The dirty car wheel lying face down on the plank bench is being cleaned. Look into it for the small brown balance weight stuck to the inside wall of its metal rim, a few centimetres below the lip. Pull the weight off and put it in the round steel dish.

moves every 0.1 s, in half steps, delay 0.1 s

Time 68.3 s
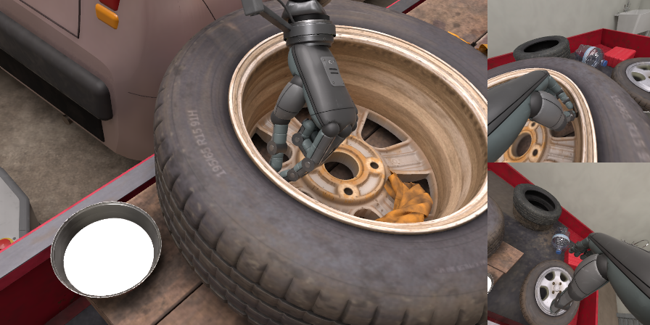C551 R439530266500600500572500431114t518487647i525624648m505625649r485625645l467623622e368542296 L527616343470590469434504575000t517455646i519433648m508447575r488449567l474451561e455561424

L500494504
L501494506
hold
L499494507t503479490i505526487m500499500l500499500
hold
Lt500509504i499493502m499501514r500503512l501503510
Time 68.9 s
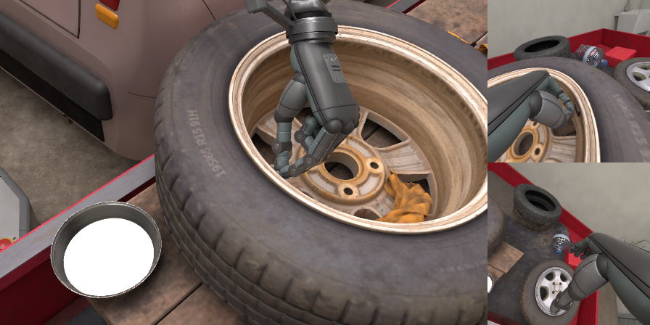C551 R439530267500600500572500431114t518487647i525624648m505625649r485625645l467623622e368542296 L528616344470590469434504575000t518448644i520437647m508446575r488449567l474450561e456560424

R495498498 Lt500505504i499496502m499502514
Li499498502l501502508
L496496500t500498501
Lt500496500i500504500
L500494504t500497500i500504500
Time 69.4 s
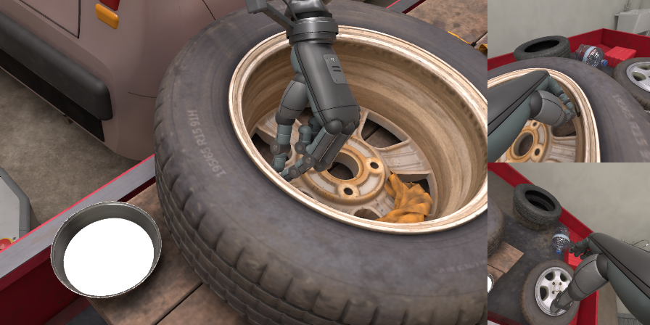C551 R439530266500600500572500431114t518487647i525624648m505625649r485625645l467623622e368542296 L528616344470590470434503575000t518452648i519434649m507448588r488452579l475454571e456560424

L514482516i501505500
L516482517t501490496i502511496m500500499r500500499l500500499
Lt502482494i503518493m500500496r500500496l501500497
L500494504t501490497i501508497
Lt500495499i500503499m500500496r500500496l501499497
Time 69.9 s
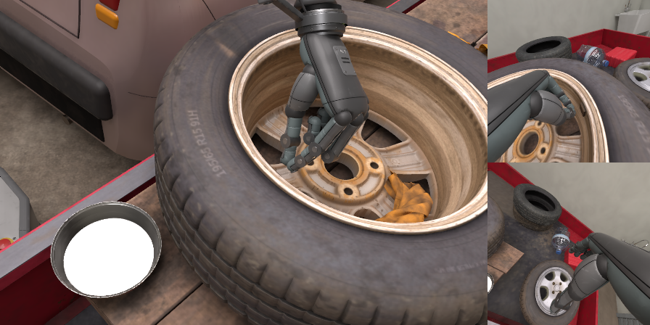C551 R439530267500600500572500431114t518487647i525624648m505625649r485625645l467623622e368542296 L530614346470590469434503575000t518449648i520437649m507448585r488452576l475453568e457558425

L496496500t501497499i501503499l501500498
Lt500502500i500495501m500500498r500500498l500500498
Lt500521503i499481503m500500501
Lt499536504i498462503m500500503r500500502l500500501
Lt501547501i498452499l500500502
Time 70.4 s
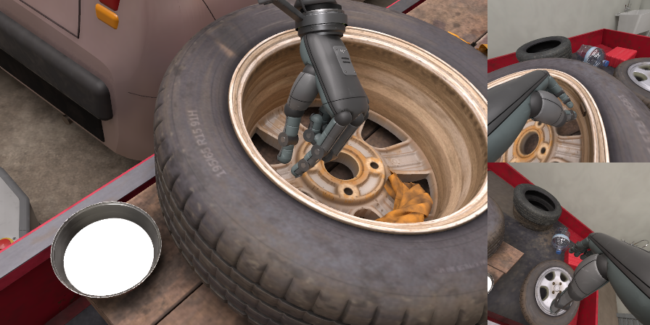C551 R439530267500600500572500431114t518487647i525624648m505625649r485625645l467623622e368542296 L530614346470590469434503575009t518462650i519423652m507448584r488452573l475453566e458558424

Lt501540496i500463495m500500503
Lt500528495i500478495m500500503r500500503l500500502
Ll500500502
Lr500500503l500500502
Lt500502500l501500502
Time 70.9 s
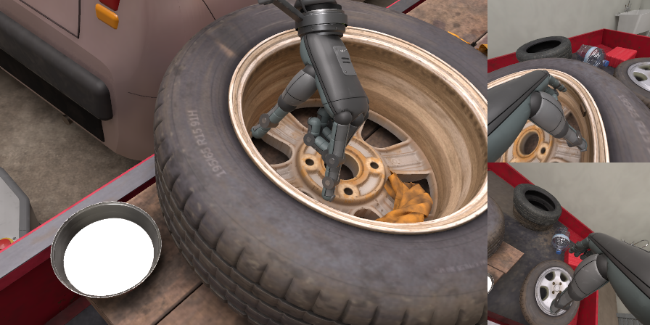C551 R439530267500600500572500431114t518487647i525624648m505625649r485625645l467623622e368542296 L530614346470590469434503575083t517513647i518375648m507448588r488452578l474453570e458558424

hold
R496500500
R496504500 L494494501
R496508500e501508497 Le506504493
R496514500e501514497 Le506510495
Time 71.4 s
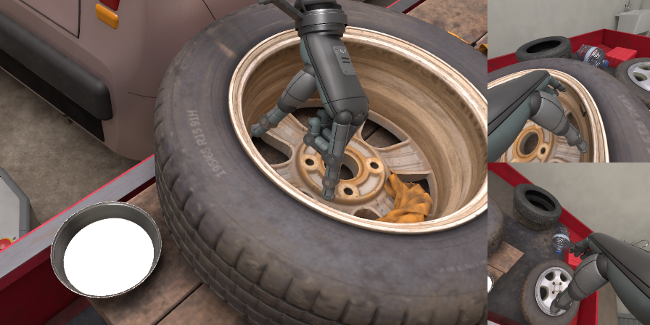C551 R439531267500600500572500431114t518487647i525624648m505625649r485625645l467623622e368542296 L530614346470590469434503575084t517513646i518375648m507448588r488452579l475453571e457558425

R496518500e503518497 Le507514497
R496522500e501522497 Le507516497
R496526500e501526497 Le508520498
R496532500e501532497 Le509524500
R496536502e501536497 Le511526499
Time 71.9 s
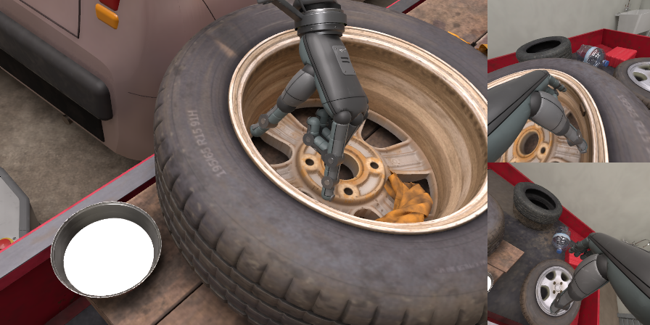C551 R439536267500600500572500431114t518487647i525624648m505625649r485625645l467623622e368548296 L530614346470590470434503575084t517513647i518376648m507448588r488452579l475453571e458564427

R496540502e501540497 L497494499e511528499
R496544502e501542497 Le511530499
R497546499e501546497 Le513532500
R497548499e501548497 Le513534500
R496550500e501550497 Le513534500
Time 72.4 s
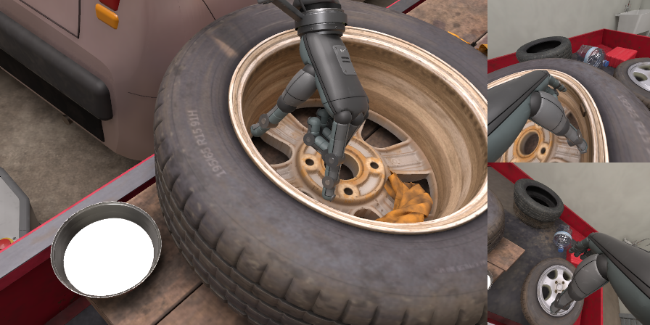C551 R439545267500600500572500431114t518487647i525624648m505625649r485625645l467623622e368556296 L530614346470590470434503575084t517513647i518376648m507448588r488452579l475453571e459570429

R496552500e499552498 Le513534500
R496554500e500554500 Le513532499
R496556500e498554501 Le514530498
R496556500e498554501 Le514530498
R496556500e498554501 Le514530496
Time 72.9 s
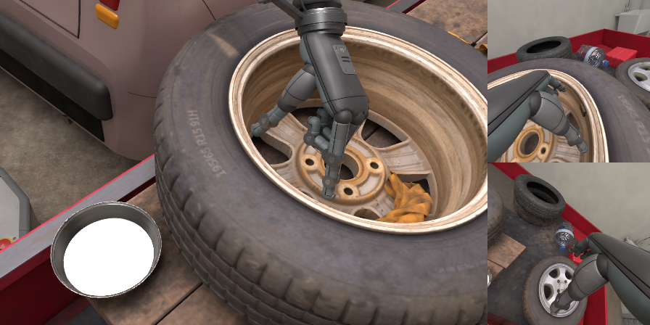C551 R439559267500600500572500431114t518487647i525624648m505625649r485625645l467623622e368570297 L530614346470590470434503575084t517513647i518376648m507448588r488452579l475453571e462580431

R496552502e500552500 Le514530496
R496552502e500550500 Le515528495
R496548500e501548497 Le515528495
R496548500e501548497 Le515528493
R496546500e502546495 Le515528493
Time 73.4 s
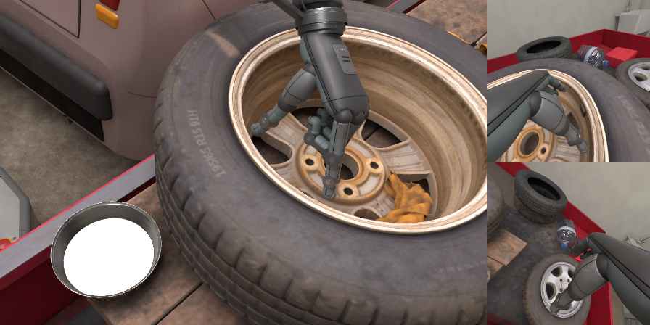C551 R439570267500600500572500431114t518487647i525624648m505625649r485625645l467623622e368581297 L530614346470590470434503575084t517513647i518376648m507448588r488452579l475453571e464587432

R497544499e502546495 Le515528493
R497540499e504542494 Le515528493
R497536499e502540495 Le514524491
R496532502e503534497 Le511520491
R496528502e501530497 Le509516491
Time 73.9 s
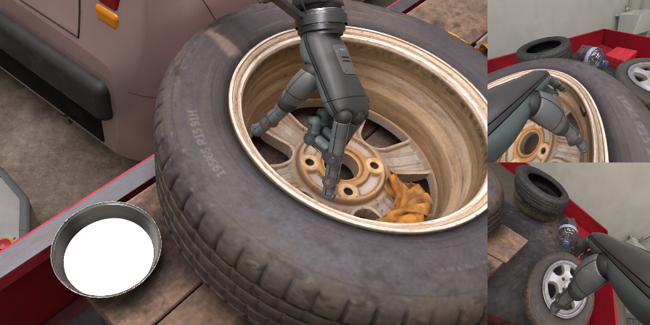C551 R439579267500600500572500431114t518487647i525624648m505625649r485625645l467623622e368591296 L530614346470590470434503575084t517513647i518376648m507448588r488452579l475453571e467593433

R496524502e500524500 L498498501
R496520500e500520500 Le507510490
R496514500e499514498
R496510500 L496500500
L496498500
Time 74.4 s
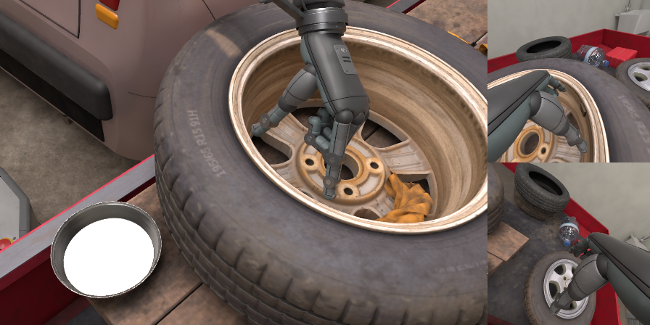C551 R439583267500600500572500431114t518487647i525624648m505625649r485625645l467623622e368595296 L530614346470590470434503575084t517513647i518376648m507448588r488452579l475453571e468595433

hold
hold
L496500502501496506500t500496502i500502501
L498502501500490515500t500493502i500505502
L500502500501484526500t500490501i500508501
L500504500503480534500t500490500i500509501
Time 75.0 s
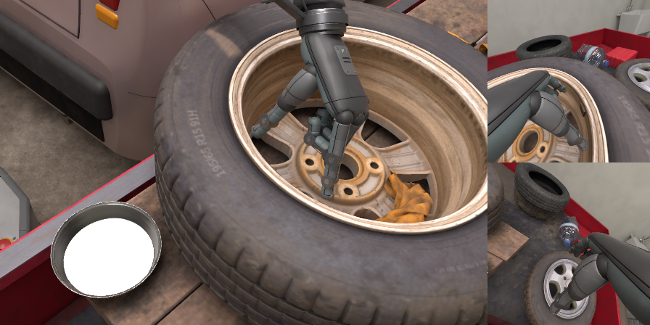C551 R439584267500600500572500431114t518487647i525624648m505625649r485625645l467623622e368595296 L530614346466589469432500573075t518507648i518380649m507448588r488452579l475453571e468594432

L500504500502478539500t500490500i500509500
L500504500503476540500t500491500i500510500
L501504502505476540500t500490500i500510500
L501504502505476540500t500491496i500510496
L498504501505476540500t500491490i500510490
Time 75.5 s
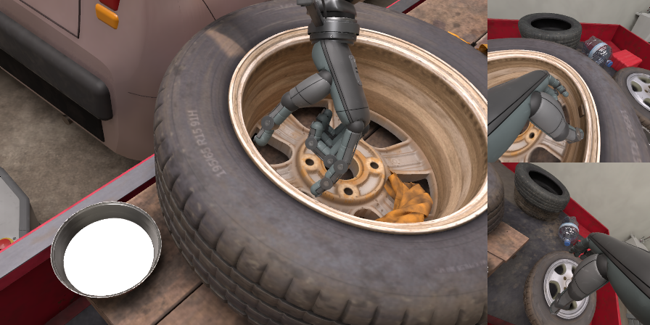C551 R439584267500600500572500431114t518487647i525624648m505625649r485625645l467623622e368595296 L530615346449578464424479562053t518493648i518395649m507448588r488452579l475453571e470591428

L498504501505476540500t500491485i500510485
L498504501505476540500t500494487i501509485
L499504503505476540500t501494490i501509491
L497506503505476540500t502492494i501504496
L496504502503476540500t501495497i500503499
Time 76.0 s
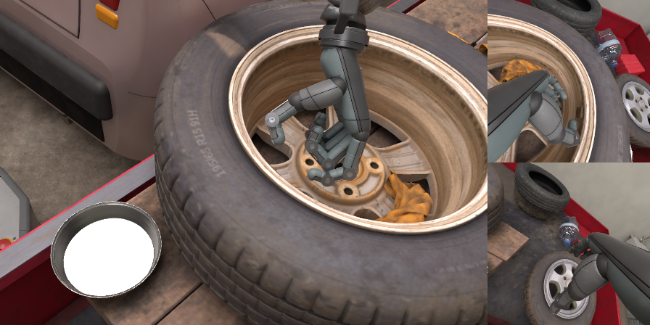C551 R439584267500600500572500431114t518487647i525624648m505625649r485625645l467623622e368595296 L530616346434560455425452546029t519478630i519414630m507448588r488452579l475453571e472586423

L495506503503476540500i500503500
L495504503505476540500
L493506503505476540500t500498500
L494504501503476536500t500499499i500502499
L494502501503484525500t501496499i501504498m500500498r500500498l500500498
